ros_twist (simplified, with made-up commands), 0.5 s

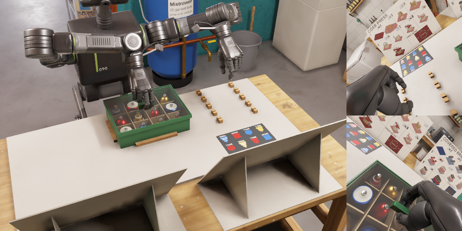R 466 36 972, 4 -1 -100, 100 -2 4, 13, tips 15 32 124, 23 60 125, 6 60 125, -10 43 56, -22 42 51. L 474 355 1027, 5 0 -100, -100 -9 -5, 17, tips 15 -24 124, 15 -70 125, 7 -43 74, -10 -40 66, -21 -39 60. Base. Camera 1575 -297 1852, -72 28 -63, 37 93 -1

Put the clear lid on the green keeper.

right_twist: {linear: {x: -0.008, y: -0.057, z: 0.102}, angular: {x: 0.01, y: 0.00, z: -0.07}}
right_gripper: {position: 0.030}
right_thumb: {thumb_x: 0.000, thumb_y: -0.013, thumb_z: 0.000}
right_index: {index_x: 0.000, index_y: 0.017, index_z: 0.000}
right_middle: {middle_x: 0.000, middle_y: 0.017, middle_z: 0.000}
right_ring: {ring_x: 0.001, ring_y: -0.005, ring_z: 0.012}
right_little: {little_x: 0.000, little_y: -0.004, little_z: 0.011}
left_twist: {linear: {x: 0.000, y: 0.000, z: 0.000}, angular: {x: 0.00, y: 0.00, z: 0.00}}
left_gripper: {position: 0.017}
left_thumb: {thumb_x: 0.000, thumb_y: 0.000, thumb_z: 0.000}
left_index: {index_x: 0.000, index_y: 0.000, index_z: 0.000}
left_middle: {middle_x: 0.000, middle_y: 0.000, middle_z: 0.000}
left_ring: {ring_x: 0.000, ring_y: 0.000, ring_z: 0.000}
left_little: {little_x: 0.000, little_y: 0.000, little_z: 0.000}
cmd_vel: {linear: {x: 0.000, y: 0.000}, angular: {z: 0.000}}
